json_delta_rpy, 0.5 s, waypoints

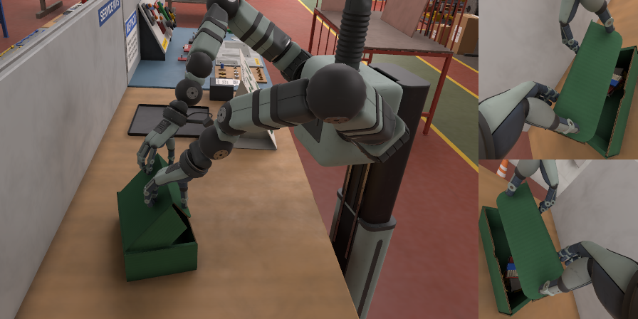R 513 -38 181, 2 2 -100, 87 49 3, 60, tips 11 6 106, 17 79 107, 3 79 106, -11 79 102. L 510 122 180, 3 -2 -100, -91 41 -3, 58, tips 14 -7 107, 17 -77 106, 3 -79 105, -10 -78 102. Base. Camera 606 914 747, -26 -83 -49, -96 27 7

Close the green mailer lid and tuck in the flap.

{"right": {"position": {"x": 1.5, "y": -19.1, "z": 4.7}, "rotation": {"roll": 0.0, "pitch": 0.0, "yaw": 0.1}, "grip": 0.84, "thumb": {"thumb_x": 1.2, "thumb_y": -3.4, "thumb_z": -0.5}, "index": {"index_x": -0.2, "index_y": 4.3, "index_z": -1.0}, "middle": {"middle_x": 0.0, "middle_y": 4.3, "middle_z": 0.0}, "ring": {"ring_x": 0.0, "ring_y": 6.0, "ring_z": 0.0}}, "left": {"position": {"x": -1.1, "y": 20.4, "z": 3.7}, "rotation": {"roll": 0.0, "pitch": -0.1, "yaw": -0.3}, "grip": 0.75, "thumb": {"thumb_x": 3.1, "thumb_y": -0.2, "thumb_z": 0.5}, "index": {"index_x": -0.5, "index_y": -0.8, "index_z": 0.1}, "middle": {"middle_x": 0.0, "middle_y": -1.2, "middle_z": 0.1}, "ring": {"ring_x": 0.0, "ring_y": -2.7, "ring_z": 0.0}}, "base": {"forward": -0.1, "left": -0.5, "turn_left": 0.0}}
